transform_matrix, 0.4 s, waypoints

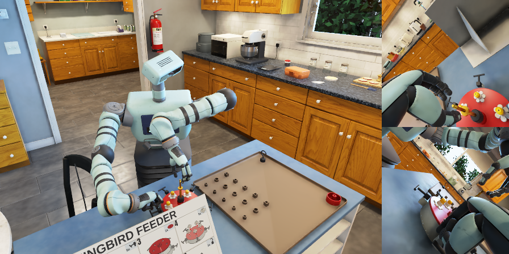R 593 -16 41, -21 37 -91, -44 79 42, 0, tips 18 37 68, 15 40 105, 5 37 63. L 576 73 163, 1 0 -100, -73 -68 0, 29, tips 13 -19 105, 20 -60 106, 5 -60 105. Base. Camera 1341 47 752, -89 8 -45, 9 100 -1
right matrix: -0.875 -0.437 -0.208 0.593 -0.484 0.794 0.368 -0.016 0.004 0.423 -0.906 0.041; gripper: 0.000; thumb: 0.018 0.037 0.068; index: 0.015 0.040 0.105; middle: 0.005 0.037 0.063
left matrix: 0.681 -0.733 0.005 0.576 -0.733 -0.681 0.001 0.073 0.003 -0.004 -1.000 0.163; gripper: 0.029; thumb: 0.013 -0.019 0.105; index: 0.020 -0.060 0.106; middle: 0.005 -0.060 0.105
base: 0.000 0.000 0.000

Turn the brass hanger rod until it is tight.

right matrix: -0.875 -0.437 -0.208 0.593 -0.484 0.794 0.368 -0.016 0.004 0.422 -0.906 0.041; thumb: 0.018 0.037 0.067
left matrix: 0.714 -0.700 0.003 0.576 -0.700 -0.714 0.002 0.075 0.001 -0.003 -1.000 0.115; thumb: 0.013 -0.018 0.105; middle: 0.005 -0.060 0.106
